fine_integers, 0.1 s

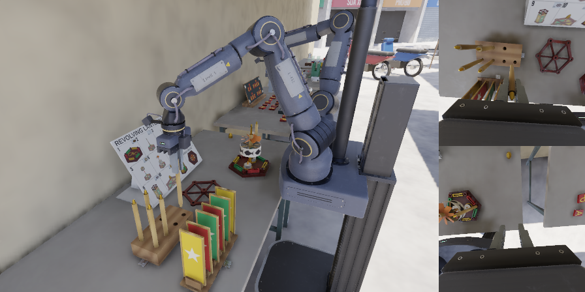R 340 -350 1148, 0 -1 -100, 0 -100 1, 28. L 420 440 1068, 1 0 -100, -1 -100 0, 13. Base. Camera 8 988 1460, 40 -81 -43, -90 -43 -2
33985,-34989,114805,31357,15,11,2771,42013,44041,106798,-31370,167,-102,1287,0,0,0

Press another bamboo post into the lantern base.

33980,-35009,114808,31366,15,20,2771,41926,38802,106952,-31398,170,-29,0,10,-8,4
